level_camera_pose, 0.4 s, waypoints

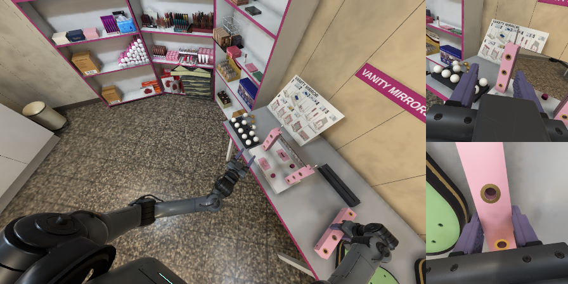R 635 851 -45, 2 100 1, -64 0 77, 43. L 177 670 300, 61 0 79, 79 0 -61, 56. Base. Head 29 61. Camera 915, 0 87 49, 100 0 0
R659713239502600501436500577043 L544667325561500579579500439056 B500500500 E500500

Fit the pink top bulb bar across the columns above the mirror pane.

R663690244533594512420521557034
